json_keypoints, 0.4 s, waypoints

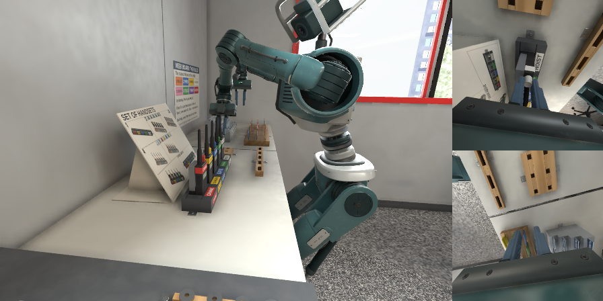R 331 -404 252, 0 0 -100, 100 -2 0, 26. L 384 -102 150, 3 29 -96, -100 9 0, 14. Base. Camera 219 933 346, 13 -96 -26, -99 -14 2
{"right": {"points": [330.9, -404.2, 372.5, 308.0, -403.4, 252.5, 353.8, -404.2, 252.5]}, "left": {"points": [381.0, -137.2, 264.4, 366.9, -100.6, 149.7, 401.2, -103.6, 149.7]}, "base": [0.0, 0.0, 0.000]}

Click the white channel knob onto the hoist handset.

{"right": {"points": [331.0, -404.2, 372.4, 308.0, -403.4, 252.4, 353.9, -404.1, 252.4]}, "left": {"points": [381.1, -137.2, 257.8, 374.1, -101.2, 143.1, 394.3, -103.0, 143.1]}, "base": [-0.1, 0.2, 0.000]}
